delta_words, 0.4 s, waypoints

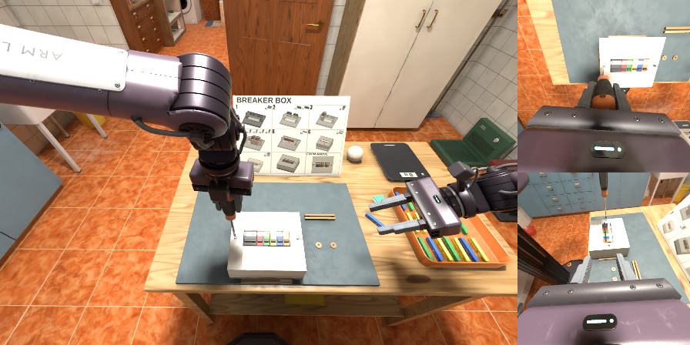R 264 418 244, -86 51 2, 2 -1 100, 46. L -67 402 268, 0 100 0, 99 0 -11, 33. Base. Camera 650, 0 74 67, 100 0 0

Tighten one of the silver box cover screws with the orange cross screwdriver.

R right 0 tipaway 0 L right 1 near 1 ccw 54 tipleft 1 close 32
